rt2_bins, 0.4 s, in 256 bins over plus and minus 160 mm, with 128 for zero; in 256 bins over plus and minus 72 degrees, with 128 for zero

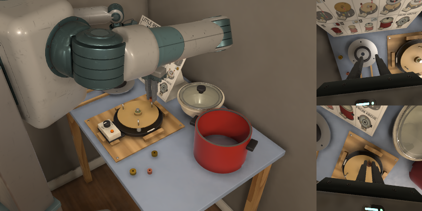R 546 -4 108, -1 0 -100, 1 -100 0, 17. L 631 244 148, 0 0 -100, -31 -95 0, 46. Base. Camera -306 -674 961, 62 46 -64, 58 -81 -2

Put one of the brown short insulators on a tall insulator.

0 128 128 122 128 128 128 255 128 128 128 128 128 128 163 128 128 128
